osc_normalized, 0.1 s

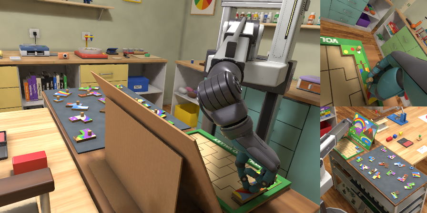R 724 324 39, 4 -2 -100, -39 92 -3, 2, tips 15 41 122, 24 63 123, 6 53 122, -8 30 72, -18 31 64. Base. Camera 1194 398 360, -76 -56 -34, -62 78 9

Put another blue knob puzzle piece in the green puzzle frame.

[-0.006, 0.013, -0.007, 0.000, 0.000, 0.000, 1.00, 0.000, 0.000, 0.000, 0.000, 0.000, 0.000, 0.000, 0.000, 0.000, 0.000, 0.000, 0.000, 0.000, 0.000, 0.000, 0.000, 0.000, 0.000]
